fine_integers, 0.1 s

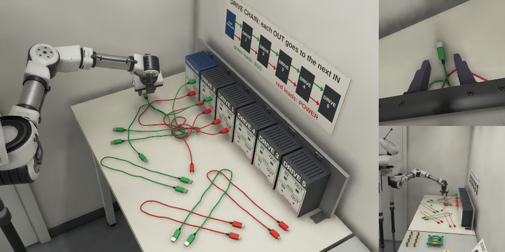R 747 423 49, 7 49 -87, 99 -11 2, 44. Base. Camera 337 -820 1053, 32 66 -68, 90 -43 1
74727,42318,4927,-20419,-18461,-5621,4361,0,0,0

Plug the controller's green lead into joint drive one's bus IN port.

74834,43484,3526,-20509,-18381,-5644,2661,2,1,0
